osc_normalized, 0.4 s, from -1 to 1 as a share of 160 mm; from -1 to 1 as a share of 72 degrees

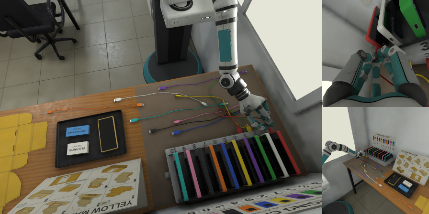R 867 179 921, 86 46 -23, -32 12 -94, 0, tips 0 -6 144, 18 -5 145, 10 4 147, 1 4 149, -8 -1 151. Base. Camera 977 -294 1599, -38 6 -92, 20 98 -2

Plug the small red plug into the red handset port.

[0.016, 0.002, 0.007, 0.000, 0.000, 0.000, 0.68, 0.000, 0.017, -0.020, -0.022, 0.004, -0.022, -0.015, -0.019, -0.029, 0.018, -0.023, -0.029, 0.023, 0.009, -0.029, 0.000, 0.000, 0.000]
